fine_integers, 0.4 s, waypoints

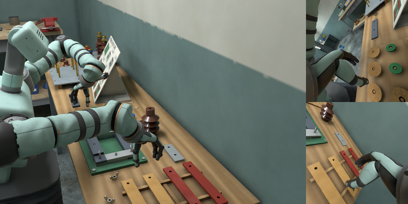R 451 -373 950, 0 1 -100, 97 26 0, 54, tips 12 6 105, 18 72 105, 4 72 106. L 367 231 905, -3 -2 -100, 63 -78 -1, 53, tips 13 -6 105, 18 -72 105, 4 -72 105. Base. Camera 169 -1143 1493, 34 85 -40, 93 -37 -2
45097,-37284,95019,-19073,-24906,-87,5352,1249,588,10464,1812,7178,10528,384,7222,10564,36686,23127,90476,29531,10500,-569,5316,1282,-630,10457,1782,-7211,10518,357,-7201,10517,0,0,0

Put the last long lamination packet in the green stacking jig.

45093,-37287,95021,-19079,-24908,-71,5412,1261,528,10462,1811,7197,10528,388,7302,10563,36906,28525,90423,26539,16710,-267,5316,1305,-645,10453,1779,-7231,10518,359,-7202,10518,1,0,0
